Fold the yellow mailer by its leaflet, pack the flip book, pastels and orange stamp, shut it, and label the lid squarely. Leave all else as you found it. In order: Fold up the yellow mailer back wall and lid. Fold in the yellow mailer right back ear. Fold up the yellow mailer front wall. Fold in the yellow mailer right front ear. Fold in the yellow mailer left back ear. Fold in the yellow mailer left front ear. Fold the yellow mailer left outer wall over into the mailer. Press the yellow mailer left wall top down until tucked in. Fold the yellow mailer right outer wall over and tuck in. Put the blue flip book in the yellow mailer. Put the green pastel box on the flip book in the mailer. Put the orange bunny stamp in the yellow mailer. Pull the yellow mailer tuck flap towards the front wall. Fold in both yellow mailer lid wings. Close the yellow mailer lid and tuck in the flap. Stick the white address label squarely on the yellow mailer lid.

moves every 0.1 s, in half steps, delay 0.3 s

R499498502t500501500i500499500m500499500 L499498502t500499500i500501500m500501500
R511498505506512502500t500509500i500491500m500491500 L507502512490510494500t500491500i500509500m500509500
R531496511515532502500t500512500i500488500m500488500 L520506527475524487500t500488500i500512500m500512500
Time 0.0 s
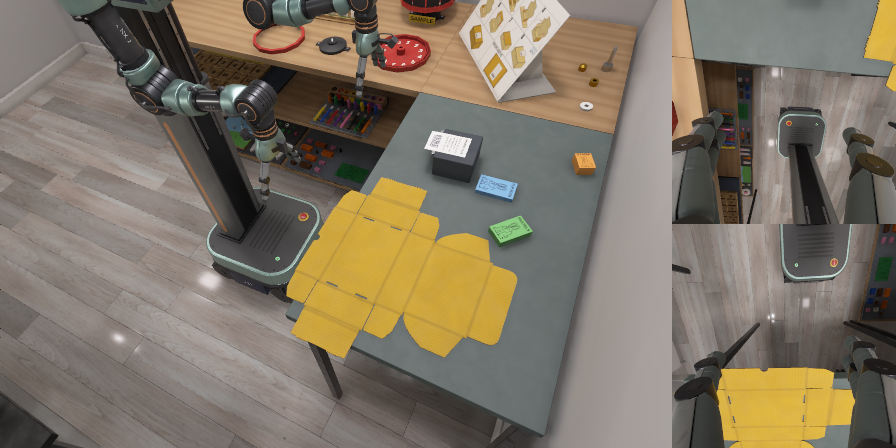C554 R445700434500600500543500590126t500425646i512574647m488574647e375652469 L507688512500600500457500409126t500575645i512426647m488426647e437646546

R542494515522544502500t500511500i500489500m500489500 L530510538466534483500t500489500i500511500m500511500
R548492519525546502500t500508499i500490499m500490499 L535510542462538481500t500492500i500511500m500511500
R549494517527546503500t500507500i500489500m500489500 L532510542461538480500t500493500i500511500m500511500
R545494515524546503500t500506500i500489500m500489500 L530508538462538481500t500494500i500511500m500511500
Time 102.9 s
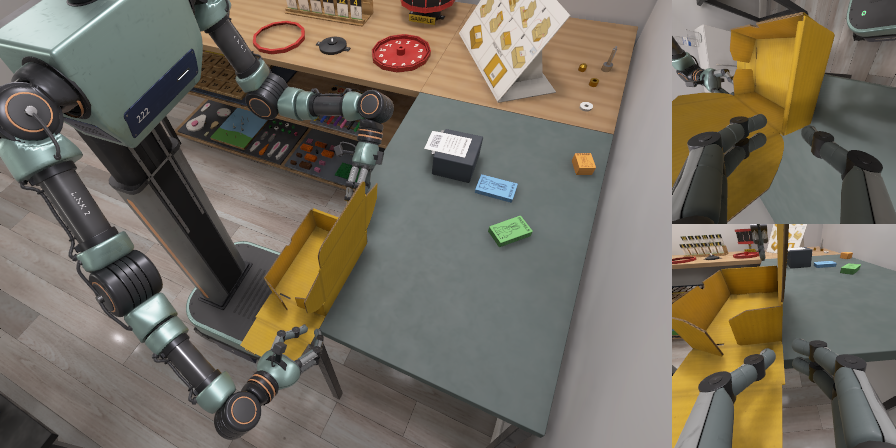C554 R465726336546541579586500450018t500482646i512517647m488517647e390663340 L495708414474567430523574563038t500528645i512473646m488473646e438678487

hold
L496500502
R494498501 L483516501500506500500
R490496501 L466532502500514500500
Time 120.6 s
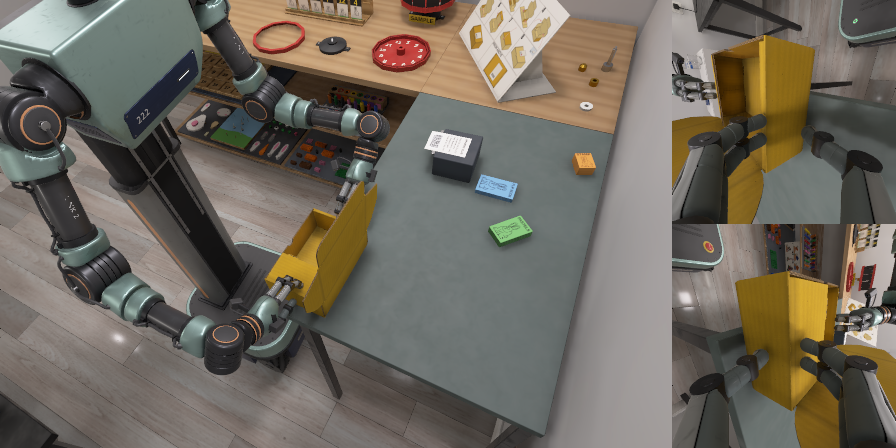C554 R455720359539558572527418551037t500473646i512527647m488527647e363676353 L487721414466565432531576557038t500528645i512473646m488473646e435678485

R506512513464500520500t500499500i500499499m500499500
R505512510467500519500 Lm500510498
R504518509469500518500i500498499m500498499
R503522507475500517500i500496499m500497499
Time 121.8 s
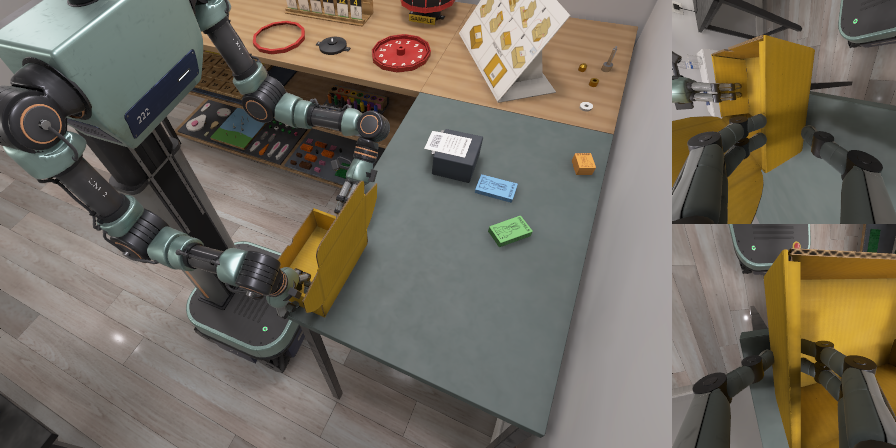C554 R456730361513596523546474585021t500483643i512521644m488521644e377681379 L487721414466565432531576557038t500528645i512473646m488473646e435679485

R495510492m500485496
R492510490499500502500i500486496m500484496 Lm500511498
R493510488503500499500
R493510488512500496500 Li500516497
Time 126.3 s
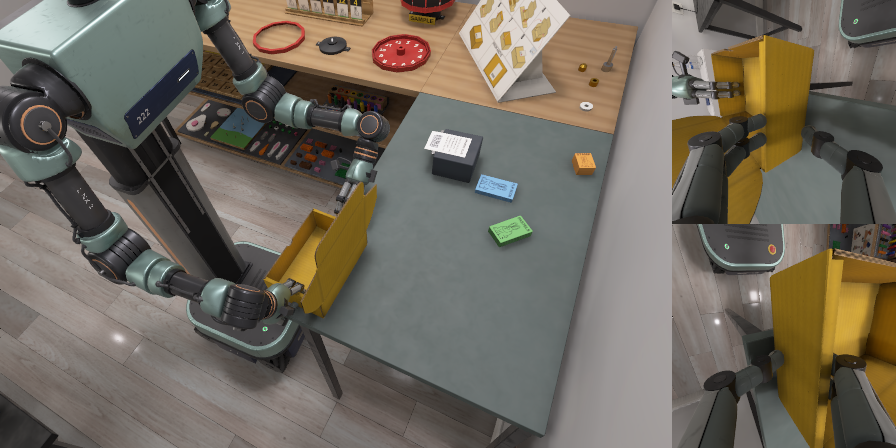C554 R455731359522588541542453578005t500492641i512514645m488514645e369680366 L487721414465565432531576557038t500528645i512473646m488473647e435678485

R504510505485500509500
R504512505487500509500
R501514506491500506500
R502514504495500504500
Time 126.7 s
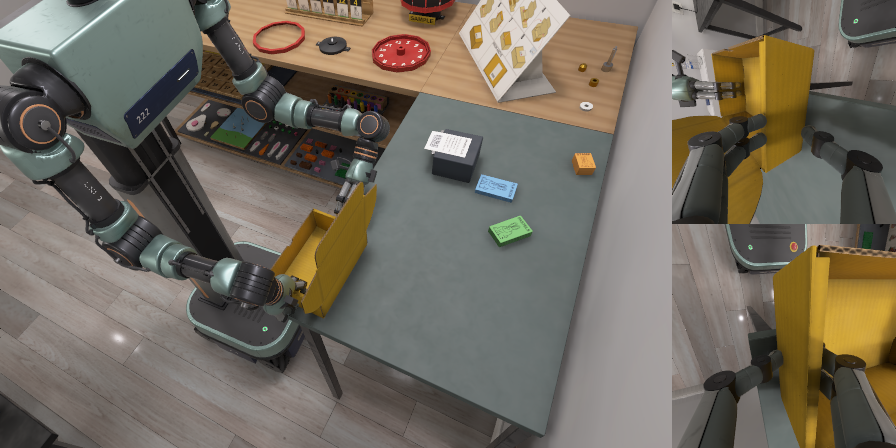C554 R455731359515595527545469584004t500492641i512513644m488513645e374681375 L487721414466565432531576557038t500528645i512473646m488473647e435678485

Lm500512497
hold
hold
R502508504 L497510505
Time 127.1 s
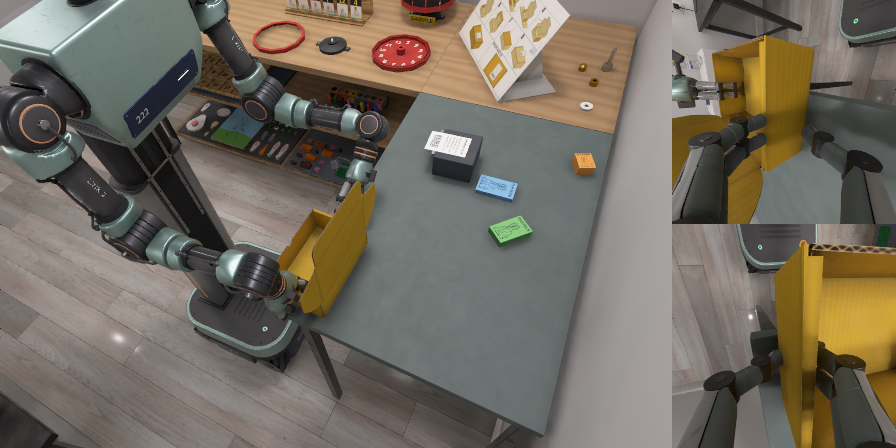C554 R455731359512597521546476586004t500492641i512513644m488513644e376681379 L487721414466565432531576557038t500528645i512473646m488473647e435678485

R505504503501498503500 L499502502
R519504500 L513500499i500516496
R535502497500498500500 L530502498i500514496m500509498
R545504493 L544506498i500511497m500506499
R548504492 L550506496503498499500i500509497m500504499
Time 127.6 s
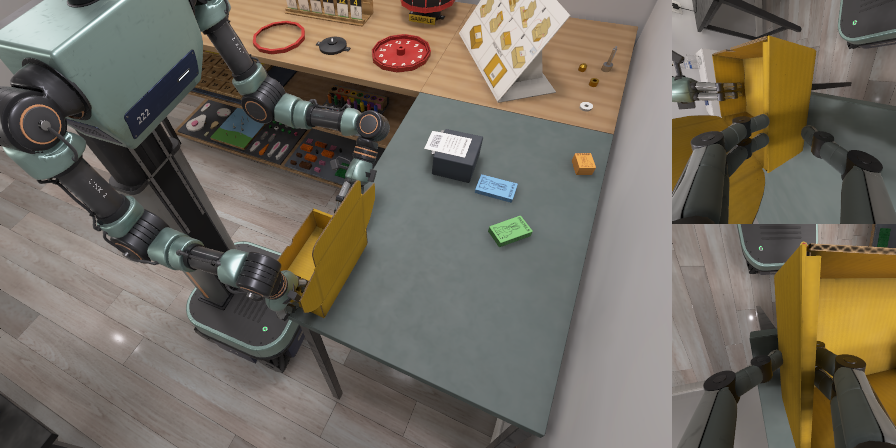C554 R456731359511597522545476586004t500492641i512513644m488513644e377681379 L487720413465566433531575558034t500528645i512477646m488477646e435679485

R549502491 L551506495i500508498m500502500
R547504490 L548506495i500507498m500501500
R547504490500498500500 L546506494i500505498m500501500
R546502491 L546506494i500505498m500499500
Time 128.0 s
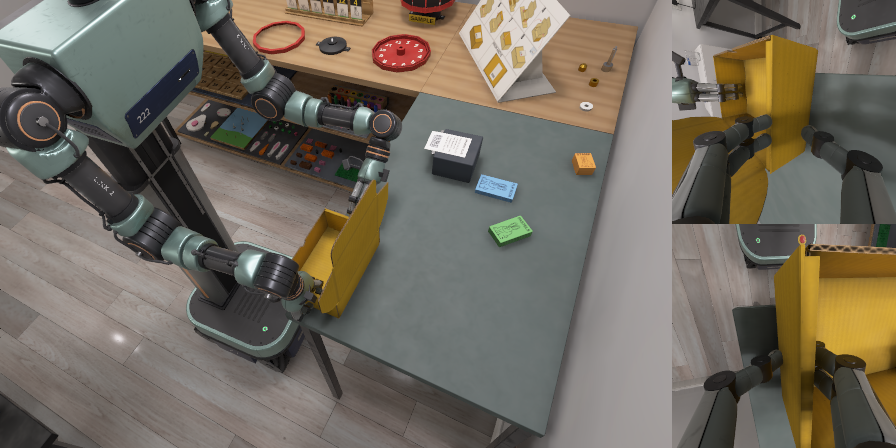C554 R465731358511597522544476586004t500492642i512513644m488513645e385679378 L496720412465566433531575559032t500528645i512479646m488479645e443676483

R548502492 L548506495i500504499m500499500
R545502493t500511496i500490496m500489496 L545504496i500503499m500498500
R526502493497500501500t500504499i500496499m500496499 L527504498i500503499
R507498493t500499500i500501500m500501500 L509504501501498498500i500503499m500498500
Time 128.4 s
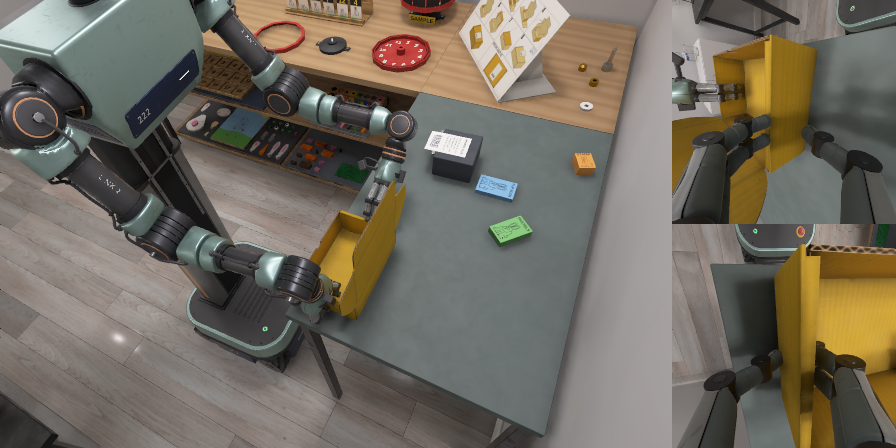C554 R475731356511597522544476587004t500492642i512513644m488513645e395675375 L506720411466566434531575559034t500528645i512478646m488477646e452670480

R496490495508500495500t500498500i500502500m500502500 Li500503499m500499500
R495480497518500490500t500500499i500499499m500499499 L497500501i500503500m500499501
R496474495525500487500t500499499i500499499m500499499 L497490501i500503500
R496474495527500487500t500493501i500505500m500505500 L496480500i500502500m500499501
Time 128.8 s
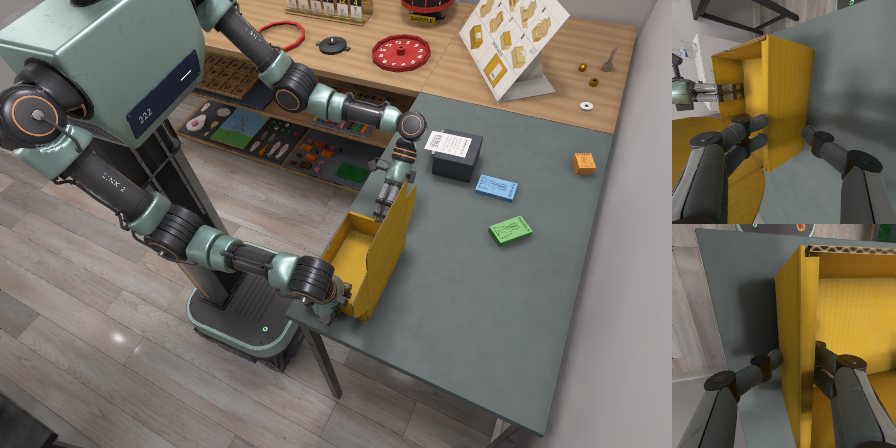C554 R480730355511597522544476587007t500491642i512515645m488515645e401672373 L512720410466566433530575559036t500528645i512475646m488474646e458666478

R495472497532500483500t500483503i500513501m500512501 L496474500i500499500
R494468498536500480500t500481503i500515501m500515501 L497472501i500496501
R495468497539500480500t500488502i500508501m500508501 L497480501
R495472497536500480500i500502501
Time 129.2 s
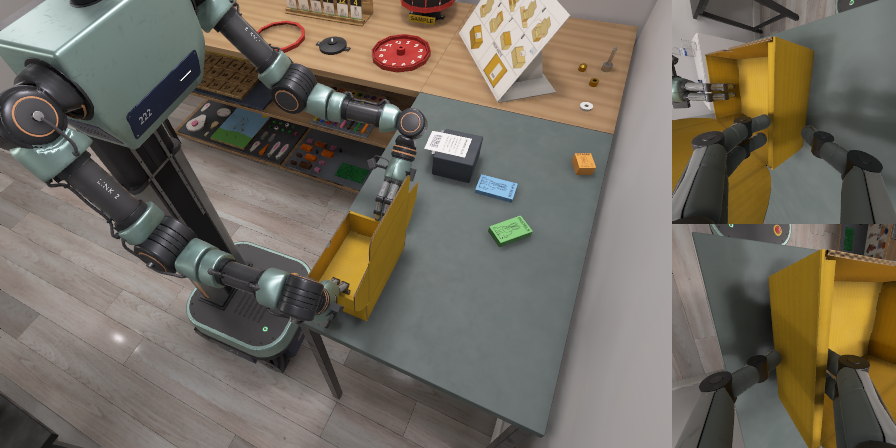C554 R480725354519590539541457580014t500487642i512518645m488517645e397673366 L511718410467567434530574560036t500528645i512477646m488473647e458667478

R497482498523500486500t500500501
Li500499500
Rm500499500
hold
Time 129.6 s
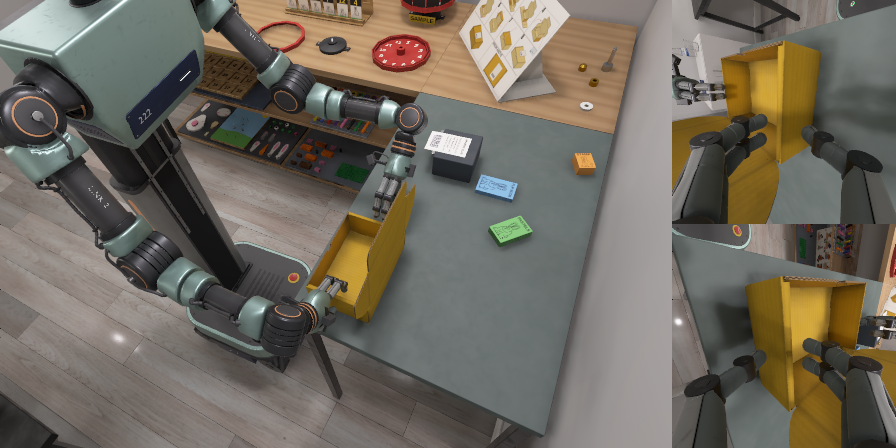C554 R480719354531573561533432565039t500472645i512528646m488528646e392672357 L511715410467567434530574560037t500528645i512474647m488473647e457667479

hold
R499498502
R497496501
L498500499
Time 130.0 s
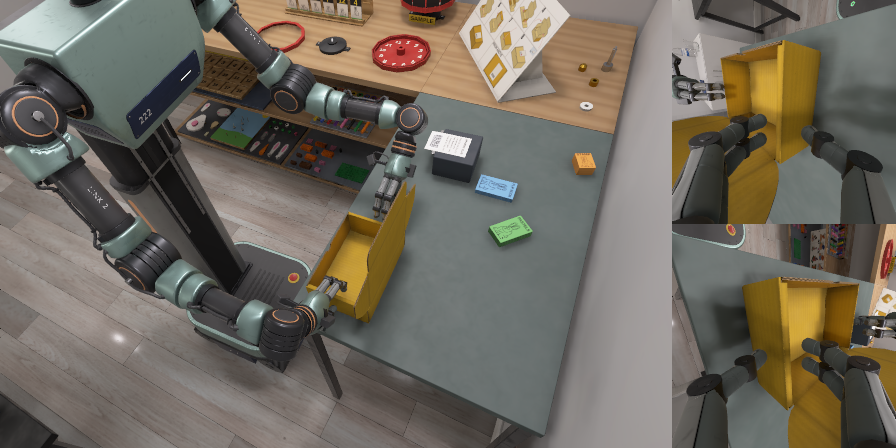C554 R480718354532572562532430564038t500472646i512527647m488527646e391672356 L511715410467567434530574560038t500528645i512473647m488473647e457667479

hold
hold
hold
R488478500497502501500t500491500i500508500m500508500 L499458502
R477458502496506500500t500483500i500516500m500517500 L499426502
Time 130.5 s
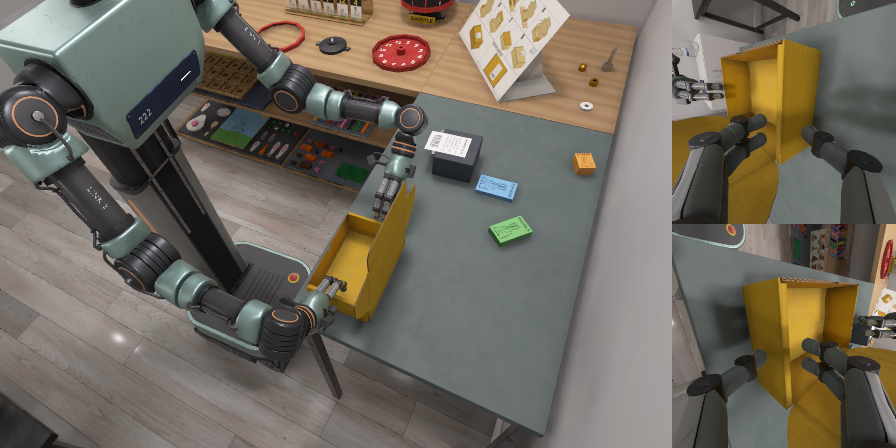C554 R480718354532572562532430564038t500472646i512527647m488527646e391672356 L511715410467567434531574560038t500528645i512473647m488473647e457667478

R458458514488512497500t500479500i500521500m500521500 L496442502
R443470525482518498500
R433476533478522498500 L496496502
R429474537476526497500
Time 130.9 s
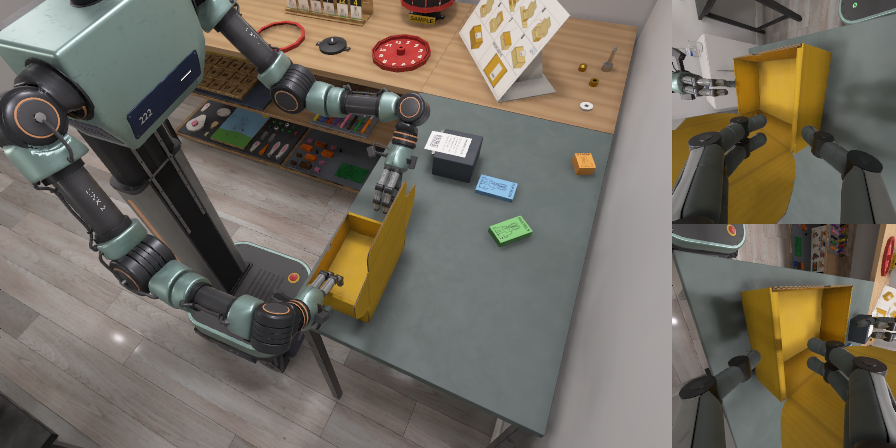C554 R477713354534573559534432565059t500462646i512537647m488537647e388673356 L512706410467567434531574560038t500528645i512473647m488473647e457667479

R422472540474528495500i500501500
R417470544473528494500
R420468544473528494500
R449478527483518496500
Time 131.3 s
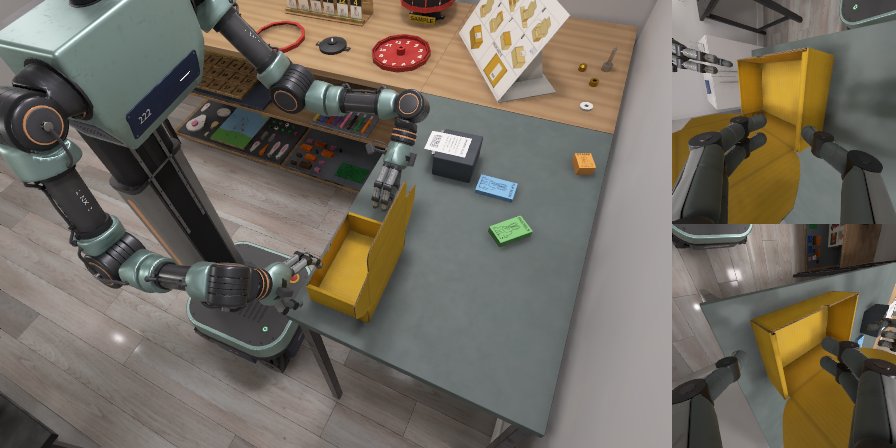C554 R463708360544581538545443569081t500450646i512549647m488548646e367680364 L511705410467567434530574560038t500528645i512473647m488473647e457667479

hold
hold
R502500497
hold
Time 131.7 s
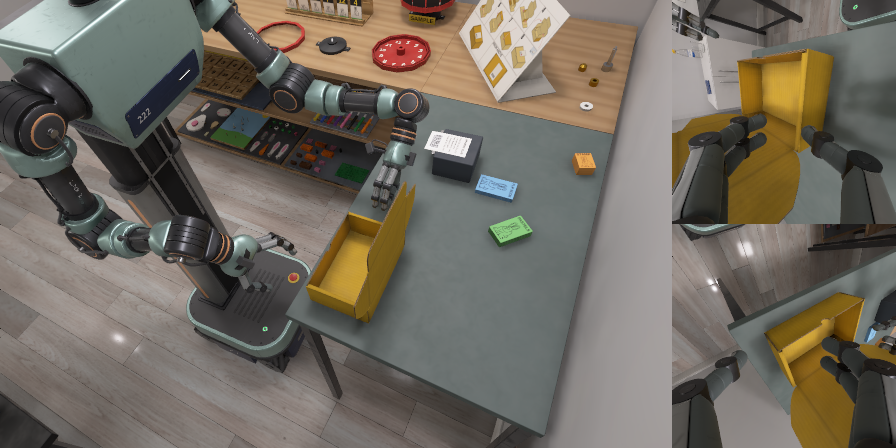C554 R449703367551584518554452569082t500450646i512549647m488549646e350681383 L511705410467567433531574559038t500528645i512473647m488473647e457667479

L496496502500500500500
R493496503
hold
hold
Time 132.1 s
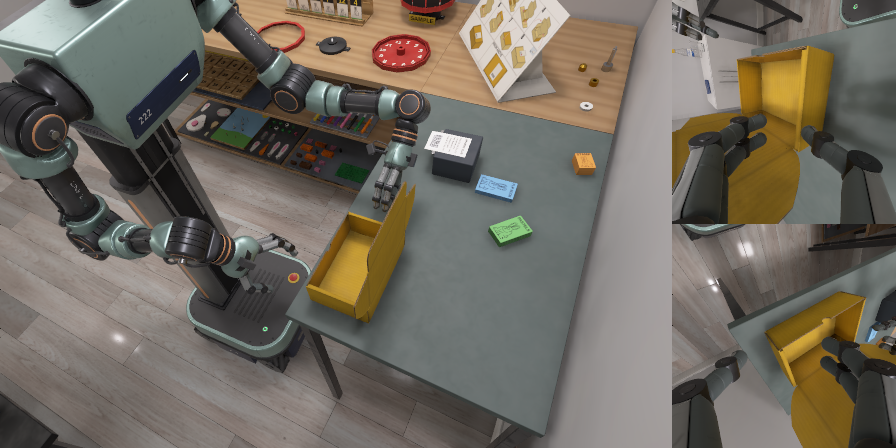C554 R450703366551584518554452569082t500450646i512549647m488549646e350681383 L512705410467567434530574560038t500528645i512473647m488473647e457667479

hold
B502501503
B507503512
B515505524
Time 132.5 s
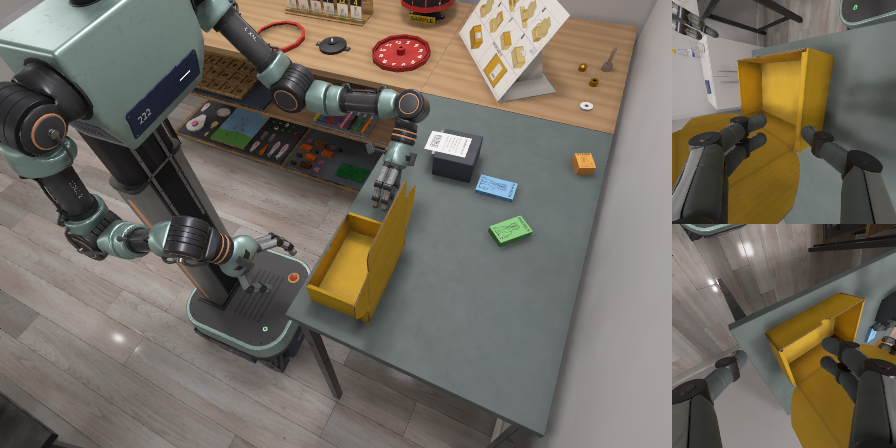C554 R449703366551584518554452569082t500450646i512549647m488549646e349681383 L511705410466567434530574560038t500528645i512473647m488473647e457667479

B523508538
B529511549
B534514558
B539516566
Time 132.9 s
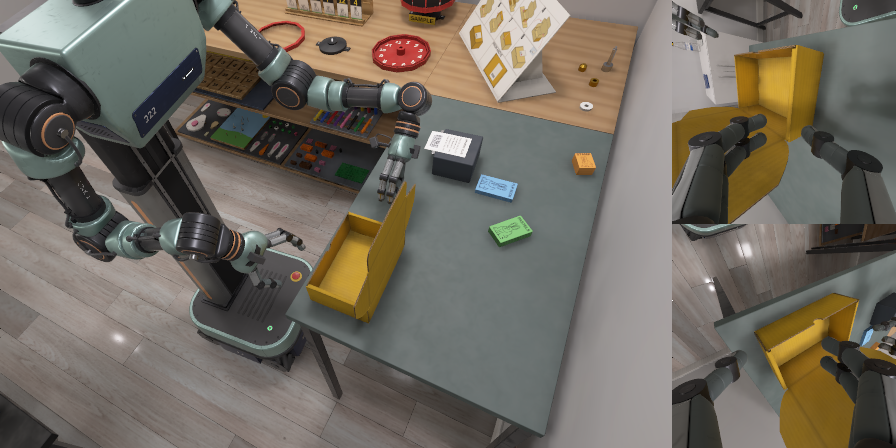C554 R457702370550584521550452572082t500450646i512549647m488549646e355681382 L517704417470567432528574561038t500528645i512473647m488473647e459667482

B543518573
B544519575
B544519575
B543518574
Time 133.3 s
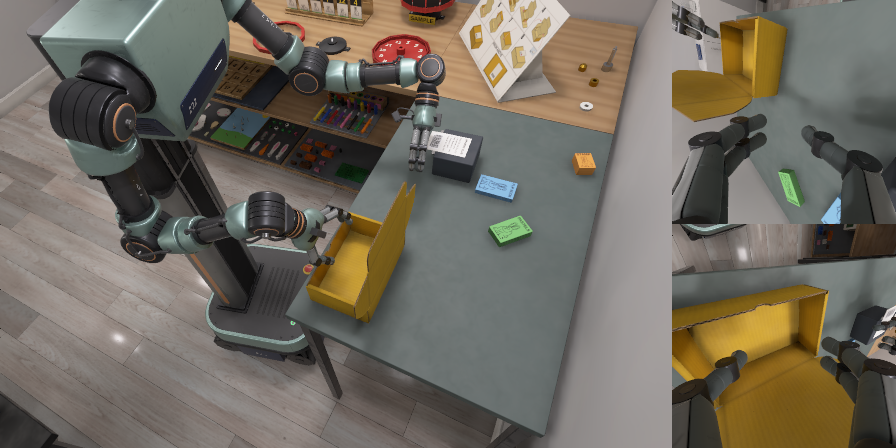C554 R487703386546584530537452580082t500450646i512549647m488549646e382681379 L537705443483567428516574565038t500528645i512473647m488473647e467667496

B541517571
B537515564
B533513556
B527511547
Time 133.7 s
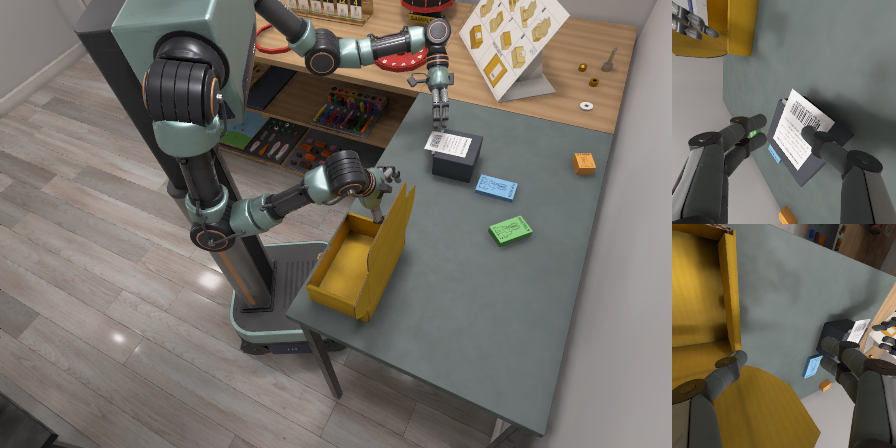C554 R518703415537584539518452586082t500450646i512549647m488549646e417681384 L554705482500567426500574567038t500528645i512473647m488473647e474667517

B521508536
B513505523
B506502510
hold
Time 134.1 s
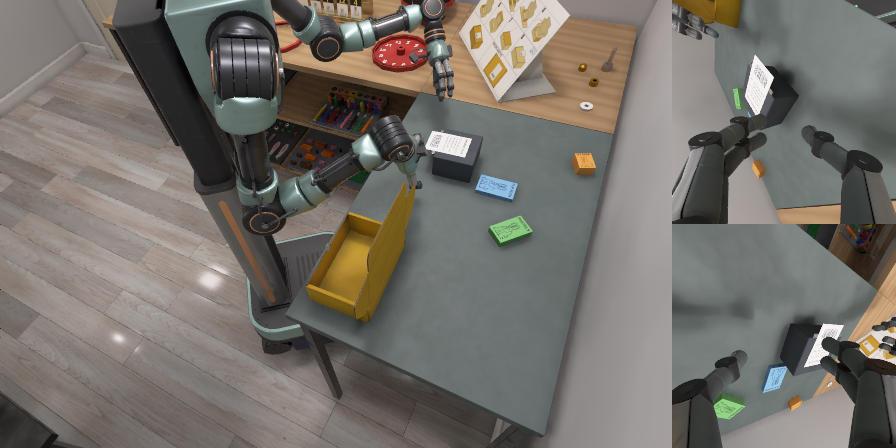C554 R536703439531584544504452588082t500450646i512549647m488549646e443681392 L560705510511567426490574566038t500528645i512473647m488473647e476667533

hold
hold
hold
hold
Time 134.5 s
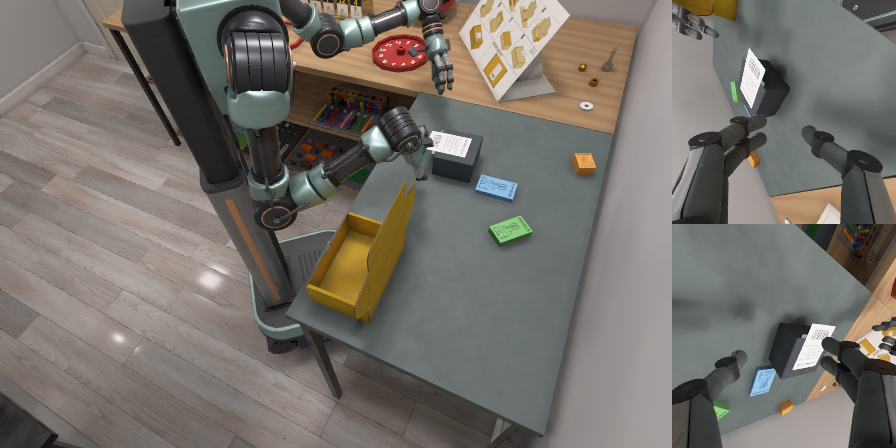C554 R538703443530584545501452588082t500450646i512549647m488549646e448681395 L561705515514567427488574566038t500528645i512473647m488473647e476667537

hold
hold
hold
hold
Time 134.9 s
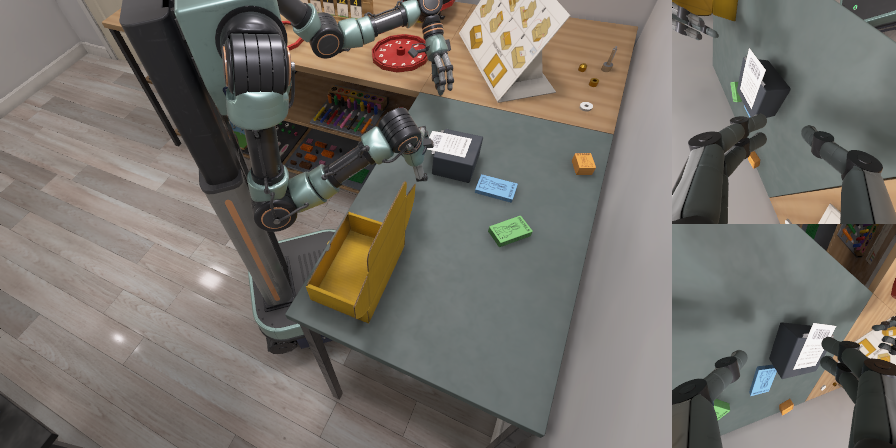C554 R538703443530584545501452588082t500450646i512549647m488549646e449681395 L561705515514567427488574566038t500528645i512473647m488473647e476667537

R539508499490508508500
R578516500481516519500
R596516502479520522500
R594516501477520521500
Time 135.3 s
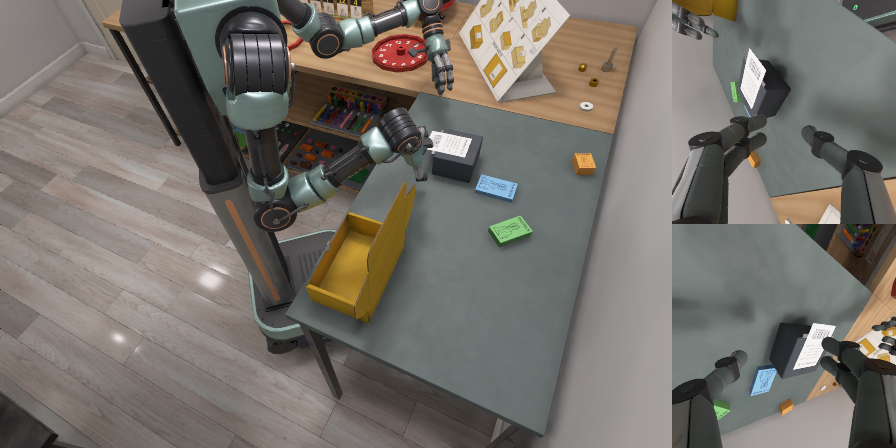C554 R538703442529585544502453588082t500450646i512549647m488549646e449681395 L561705515514567427488574566038t500528645i512473647m488473647e476667537

R591516499476520523500
R589516498477522521500
R587516498478520519500
R587518498478520519500
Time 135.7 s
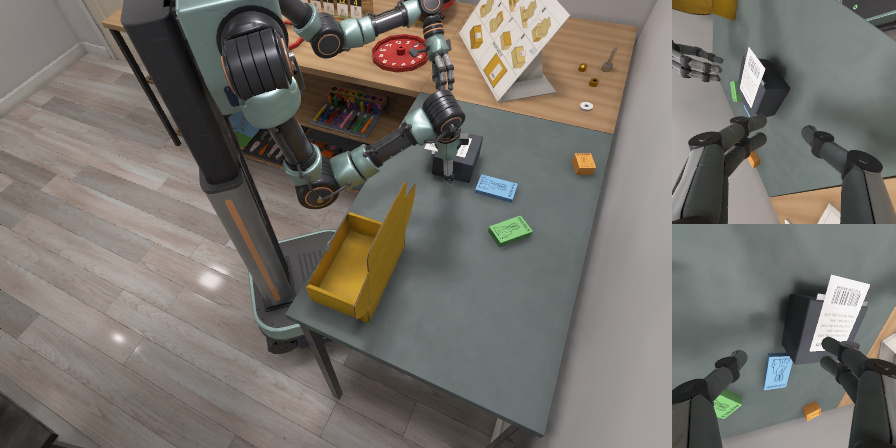C554 R559708443520595526522470593082t500450646i512549647m488549646e472681409 L561705515514567427488574566038t500528645i512473647m488473647e476667537

R581520500481518519500
R572526499482516517500
R547538497488510511500
R520552499
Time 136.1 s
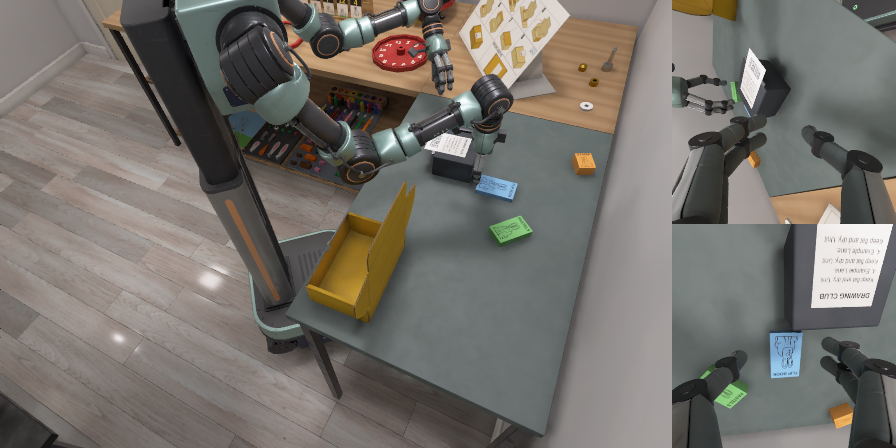C554 R578712442507599508539490592082t500450646i512549647m488549646e496672418 L561705515514567427488574566038t500528645i512473647m488473647e476667537

R501544498498502499500
R498520499
hold
R498498499500500500500
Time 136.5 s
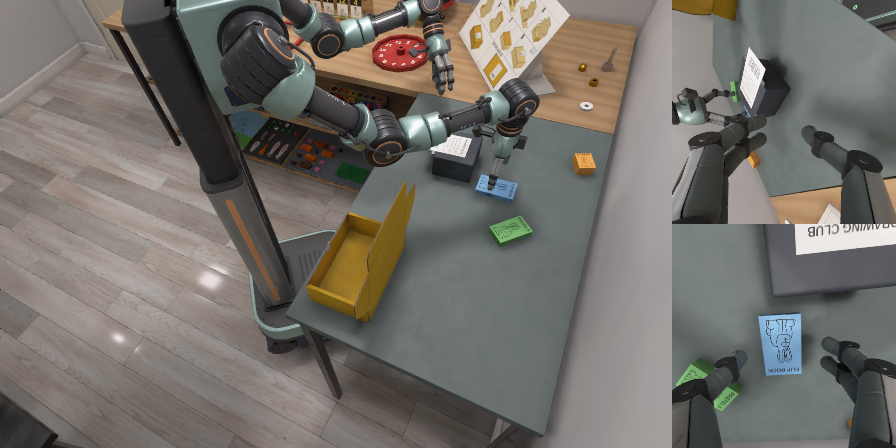C554 R587721442500600500545500589082t500450646i512549647m488549646e510662421 L561705515514567427488574566038t500528645i512473647m488473647e476667537

hold
hold
hold
hold
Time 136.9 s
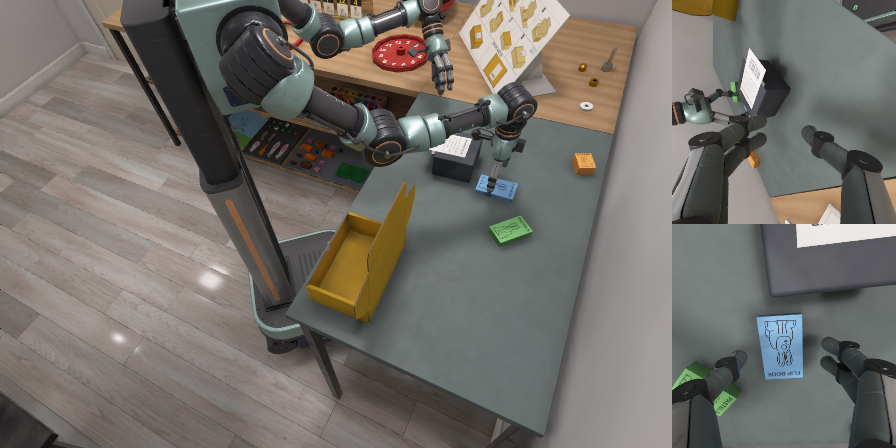C554 R587722442500600500545500589082t500450646i512549647m488549646e510662421 L561705515514567427488574566038t500528645i512473647m488473647e476667537

R498498499
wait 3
R507522493500498500500
R515542488
R509544489500498500500
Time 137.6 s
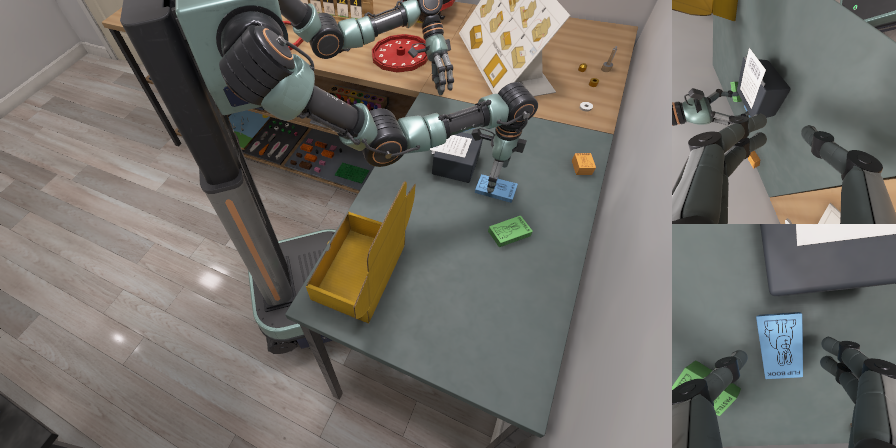C554 R587723442500600500545500589082t500450646i512549647m488549646e510662421 L561705515514567427488574566038t500528645i512473647m488473647e476667537

R503536495
R498520499
R497504501
hold
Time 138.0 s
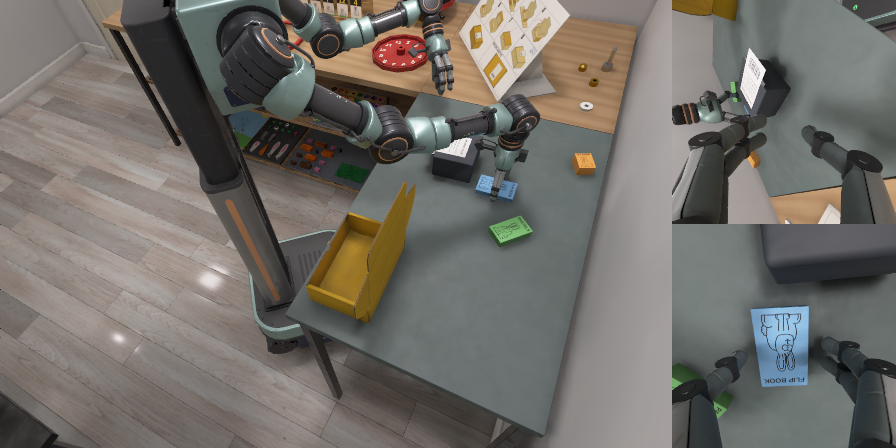C554 R590731440500600500544500590082t500450646i512549647m488549646e513660420 L561705515514567427488574566038t500528645i512473647m488473647e476667537

Rt500505500i500496500m500495500
Rt500512500i500488500m500487500
hold
Rt500508500i500488500m500488501
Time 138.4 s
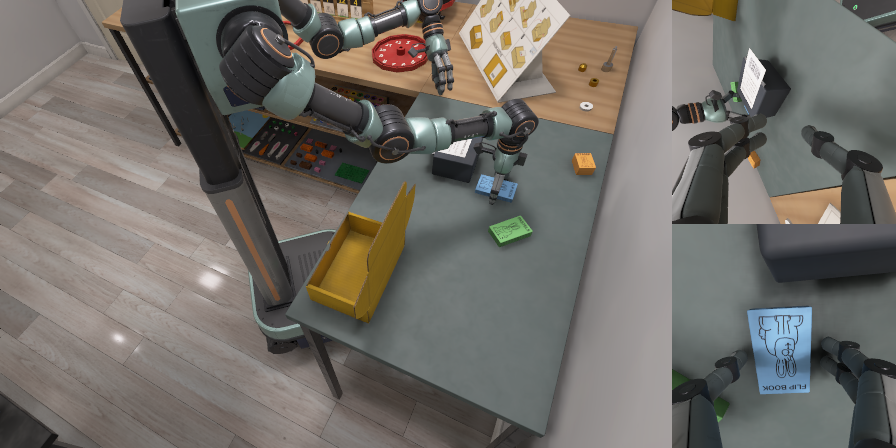C554 R590733440500600500544500590082t500450646i512549647m488549646e514659420 L561705515514567427488574566038t500528645i512473647m488473647e476667537

Ri500495500m500495500
Rt500500499i500495500m500499500
Rt500502500i500499500m500499500
Rt500506499i500497499m500496499
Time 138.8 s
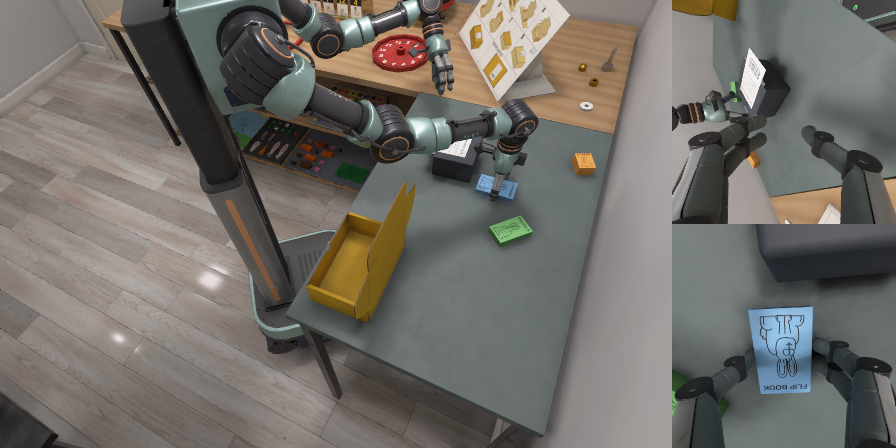C554 R590733440500600500544500590058t500461646i512537647m488536647e514659420 L561705515514567427488574566038t500528645i512473647m488473647e476667537

Rt500510499i500495499m500493499
Ri500494499m500493499
Rt500510498i500493499m500492499
hold
hold
Rt500509499
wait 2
R498468499
R497440498
R485426490501504498500
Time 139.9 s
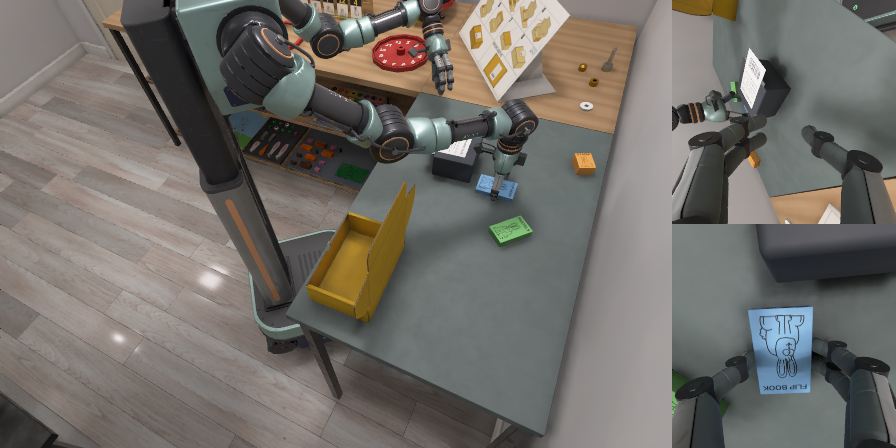C554 R590733440500600500544500590056t500463645i512535646m488535646e514659420 L561705515514567427488574566038t500528645i512473647m488473647e476667537

R470426481503506499500
R460424470502508497500
R449432465500508496500
R432458466498500492500
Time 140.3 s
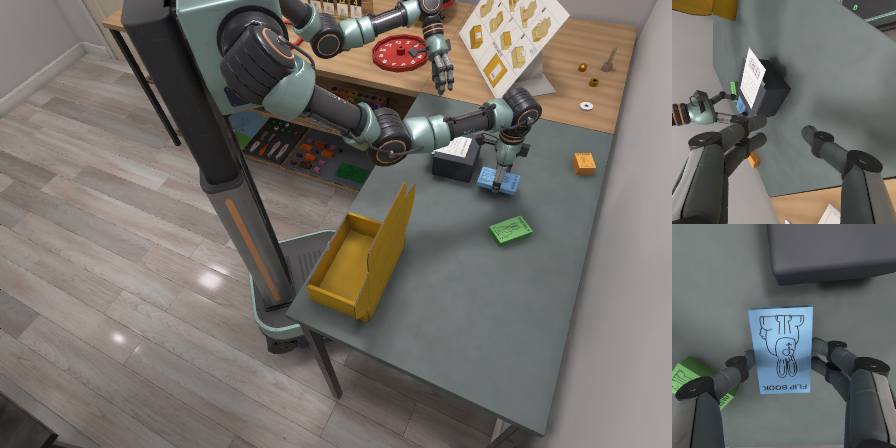C554 R589723440501600500545499589056t500463645i512535646m488535646e511662420 L561705515514567427488574566038t500528645i512473647m488473647e476667537

R418482472495494490500
R407490478494492487500
R404488486499494487500
R401482491502496489500
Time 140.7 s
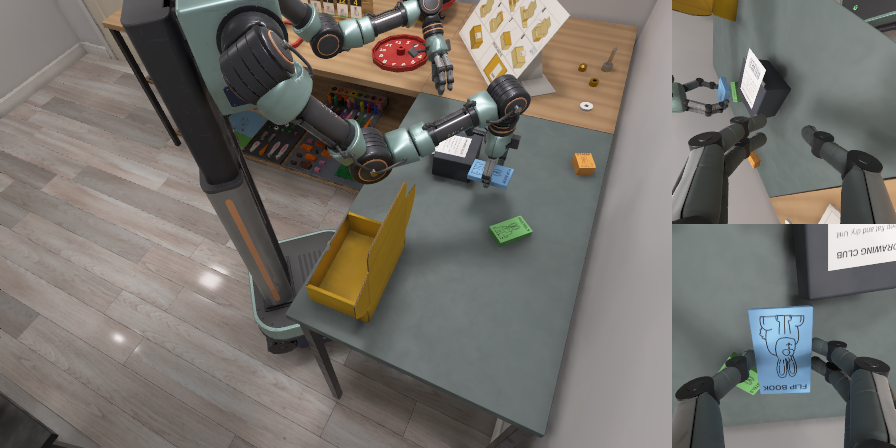C554 R578710433505600501548497588056t500463645i512535646m488535646e500670415 L561705515514567427488574566038t500528645i512473647m488473647e476667537

R401476496506498490500
R404472498506500490500
R408474498505500492500
R442482498
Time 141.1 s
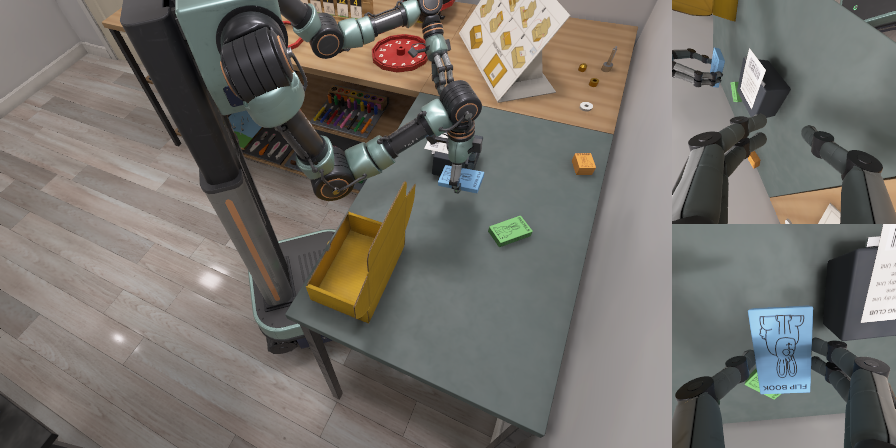C554 R558707429514599500543493590056t500463645i512535646m488535646e478680413 L561705515514567427488574566038t500528645i512473647m488473647e476667537

R479492499
R500500500502500501500
hold
hold
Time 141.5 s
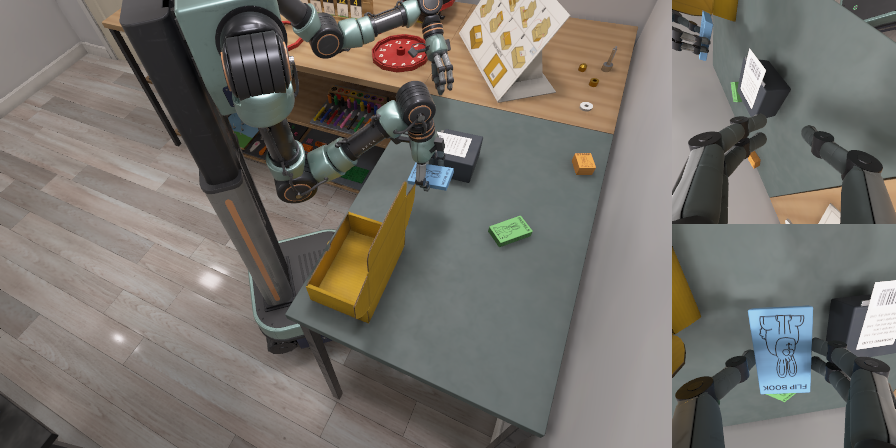C554 R541702429521598504543487590056t500463645i512535646m488535646e459681415 L561705515514567427488574566038t500528645i512473647m488473647e476667537

R497496501
R496486500e502490504 L496488500e503490499
R498472499e503474502 L497472501e503474499
R498458499e504462500 L498458499e503460499
